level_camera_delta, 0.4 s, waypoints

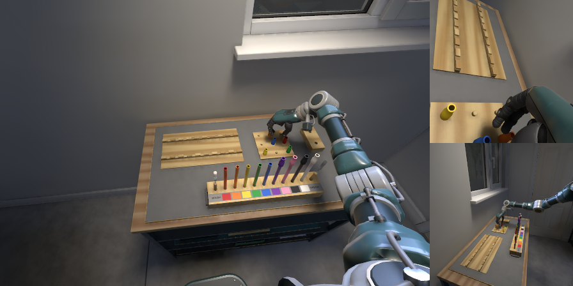R 264 626 537, 0 100 0, -87 0 50, 23, tips 15 28 124, 23 65 125, 6 66 125, -10 41 66, -21 39 60. Base. Head -10 52. Camera 715, 0 79 61, 100 0 0

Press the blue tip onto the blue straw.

R499512500500500500501t500499500i500500500m500500500r500499499l500500500 B500500500
